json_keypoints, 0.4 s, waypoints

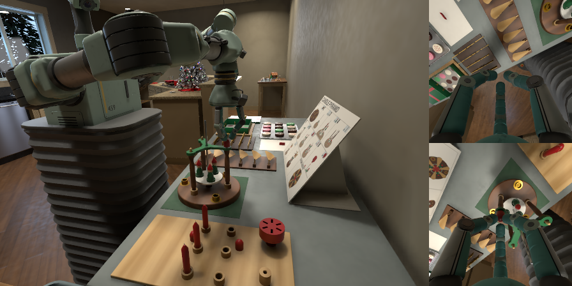R 487 -36 202, 0 0 -100, -98 -18 0, 10, tips 0 -14 146, 11 6 147, -11 6 147. L 423 297 322, 0 0 -100, -1 -100 0, 14, tips 0 15 147, 13 -8 147, -13 -8 147. Base. Camera 614 -660 401, -24 91 -33, 97 24 -4
{"right": {"points": [486.3, -36.0, 322.1, 501.6, -33.2, 202.2, 471.8, -38.6, 202.1], "thumb": [0.0, -14.1, 146.3], "index": [10.9, 6.2, 146.9], "middle": [-11.0, 6.2, 146.9]}, "left": {"points": [423.1, 297.3, 441.8, 422.9, 279.6, 321.8, 423.1, 313.9, 321.7], "thumb": [0.0, 15.0, 147.0], "index": [13.2, -7.6, 146.5], "middle": [-13.2, -7.6, 146.5]}, "base": [0.0, 0.0, 0.000]}

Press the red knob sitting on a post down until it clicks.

{"right": {"points": [486.0, -35.6, 313.4, 496.2, -33.7, 193.4, 476.5, -37.2, 193.3], "thumb": [0.0, -5.7, 146.6], "index": [4.6, 2.4, 147.0], "middle": [-4.6, 2.4, 147.0]}, "left": {"points": [423.1, 297.2, 441.7, 423.0, 279.6, 321.8, 423.2, 314.0, 321.7], "thumb": [0.0, 14.8, 146.9], "index": [12.9, -7.7, 146.4], "middle": [-12.9, -7.7, 146.4]}, "base": [-0.1, 0.0, 0.000]}
